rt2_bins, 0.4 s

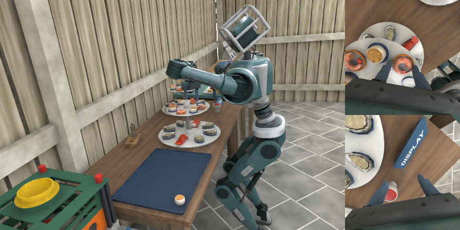R 276 -377 869, 1 1 -100, -70 -71 -2, 78. L 359 26 974, 0 0 -100, -82 -57 0, 54. Base. Camera -141 1450 1446, 39 -86 -35, -92 -37 -10

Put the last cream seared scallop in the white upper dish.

0 128 147 130 135 136 128 74 127 132 146 128 128 126 129 128 128 128
